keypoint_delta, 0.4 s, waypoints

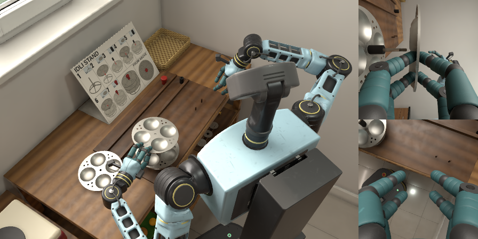R 164 885 959, -43 90 4, 17 4 99, 36, tips 19 -26 131, 19 26 131, -19 26 131, -19 -26 131. L -128 962 708, 43 -1 90, 0 -100 -1, 0, tips 18 4 129, 19 -8 130, -19 -11 130, -19 2 129. Base. Camera 1127, 0 75 66, 100 0 0

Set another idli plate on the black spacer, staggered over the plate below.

R500500500499500495501500504t500499500i500501500m500500500r500500500 L500518505502500500504500499t500481488i500532478m500530481r500471477 B500500500
